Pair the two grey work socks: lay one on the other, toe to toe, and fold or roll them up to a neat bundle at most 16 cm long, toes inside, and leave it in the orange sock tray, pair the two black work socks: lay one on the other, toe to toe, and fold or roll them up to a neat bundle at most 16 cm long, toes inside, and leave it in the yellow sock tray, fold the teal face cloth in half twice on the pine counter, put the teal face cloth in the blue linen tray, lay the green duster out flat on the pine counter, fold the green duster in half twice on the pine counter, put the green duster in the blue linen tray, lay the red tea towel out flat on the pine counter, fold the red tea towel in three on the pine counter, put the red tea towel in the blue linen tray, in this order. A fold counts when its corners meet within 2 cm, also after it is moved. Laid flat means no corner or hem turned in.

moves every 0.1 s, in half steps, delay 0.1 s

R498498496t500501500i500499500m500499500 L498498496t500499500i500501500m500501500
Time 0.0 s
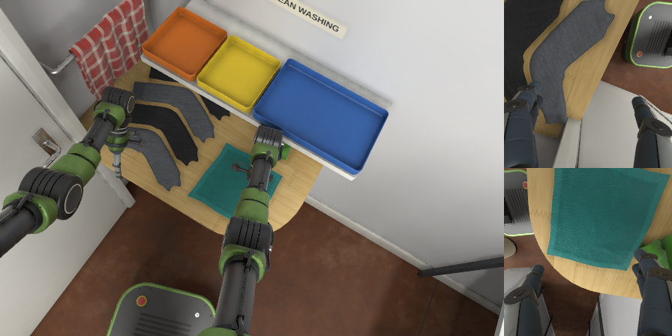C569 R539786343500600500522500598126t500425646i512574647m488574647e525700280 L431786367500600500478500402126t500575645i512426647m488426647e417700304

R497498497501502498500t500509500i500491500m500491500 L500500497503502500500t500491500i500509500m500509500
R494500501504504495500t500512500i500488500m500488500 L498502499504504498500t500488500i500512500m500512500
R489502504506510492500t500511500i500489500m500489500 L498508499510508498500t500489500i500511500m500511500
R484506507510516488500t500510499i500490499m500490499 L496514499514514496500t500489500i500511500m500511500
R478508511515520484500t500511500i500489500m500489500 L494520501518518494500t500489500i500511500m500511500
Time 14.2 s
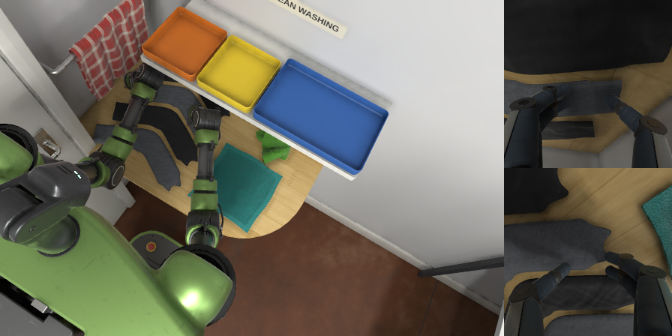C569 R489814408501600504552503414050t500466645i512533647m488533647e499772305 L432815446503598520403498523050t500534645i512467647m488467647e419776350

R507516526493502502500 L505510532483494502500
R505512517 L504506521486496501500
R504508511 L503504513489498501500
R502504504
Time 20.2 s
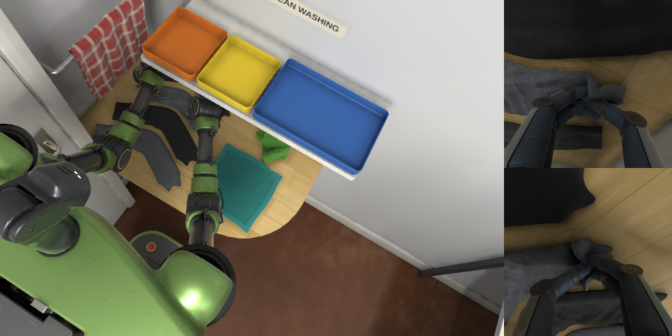C569 R488818416501600501551500414000t500495641i512506644m488507644e499766314 L438818450502599512402500520000t500505640i512494643m488494643e423771359

R494484488512500494500 L497486487519502502500
R493480484512500494500 L494480482522502502500
R491474480513500493500 L492474478522504505500
R489468476515500491500 L490468474522506508500
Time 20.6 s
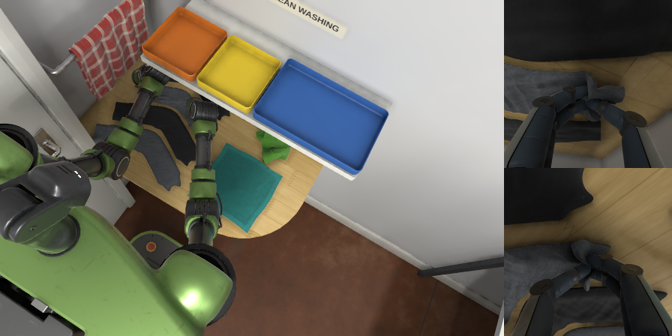C569 R487816415503600506551504414000t500495641i512506644m488507644e498769311 L437816448502598521402497521000t500505640i512494643m488494643e422774354

R486460470515500491500 L488462470520508511500
R482456465515500491500 L485456465518508512500
R479454460515500491500 L482452459520508514500
R476454457515500491500 L480454455519506515500
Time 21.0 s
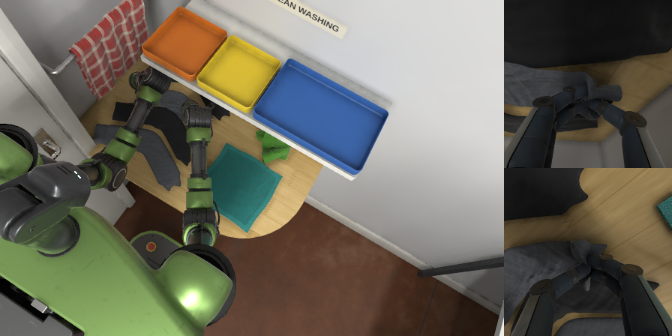C569 R484810410508599515551509415000t500495641i512506644m488507644e496774302 L435810444497594533404488524000t500505640i512494644m488494643e419779344

R475460454 L479458452514506514500
R475464451 L478464451508504512500
R474470450500500500500 L476470450502504510500
R473472447496500502500 L473472447498502509500
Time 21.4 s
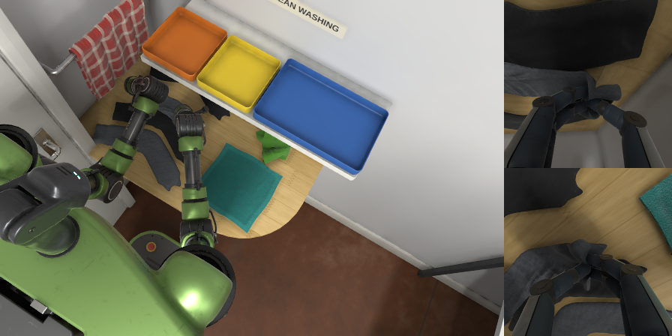C569 R480804403511598519551511415000t500495641i512506644m488507644e495777296 L431804436492592539406480526000t500505640i512494644m488494643e417782336

R470474445495500503500 L470474445495502509500
R469474444492500504500 L468476441495502509500
R468478441492500504500 L468478441495500509500
R468482441492500504500 L468482441494500508500
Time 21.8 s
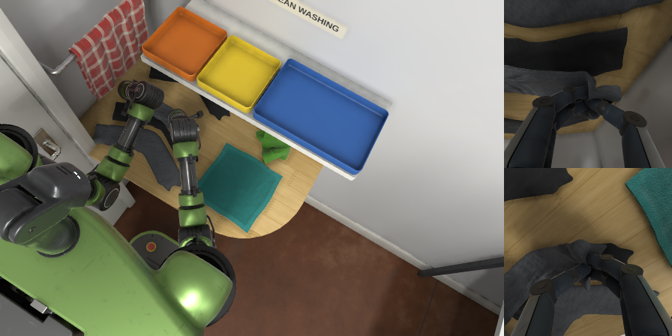C569 R476800396509598517551510415000t500495641i512506644m488507644e494779293 L427801429488592537407477528000t500505640i512494644m488494643e415783332

R468488441492500504500 L468486441494500508500
R470494442491500505500 L470494442491500505500
R469502444491500505500 L469500444490498502500
R470506445491500505500 L469506446488498498500
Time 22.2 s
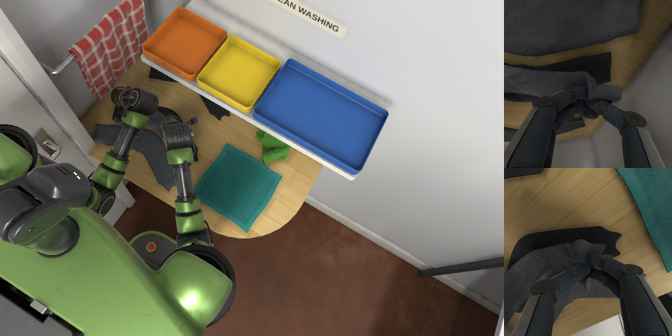C569 R471799387507599512551507414000t500495641i512506644m488507644e493780289 L422799420485593533408475529000t500505640i512494644m488494643e412785326

R472516446491500505500 L469516446488496496500
R472522446 L469522449488498493500
R474528450493500505500 L471528450488496493500
R477530455493500505500 L473528457489496494500
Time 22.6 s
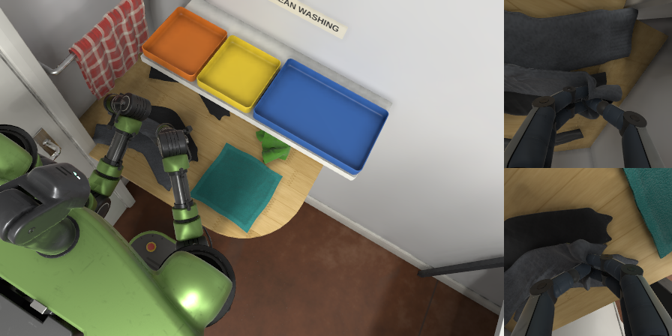C569 R466801379505600508551504414000t500495641i512506644m488507644e493782284 L417801412487595527407479529000t500505640i512494644m488494643e409786320

R481526464 L478524464491498495500
R486520473495500503500 L484520472493498497500
R491512482
hold
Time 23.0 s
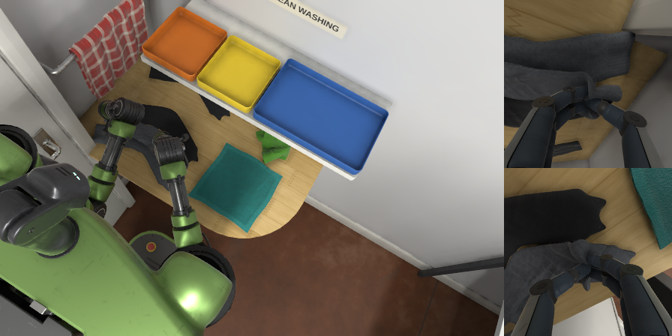C569 R463805373503600505551503414000t500495641i512506644m488507644e493783279 L414805407489597522406483528000t500505640i512494644m488494643e406786315

hold
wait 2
R499500494 L498502496498500499500
R498504493 L498504493498498499500
R496508489499498502500 L495508491497496495500
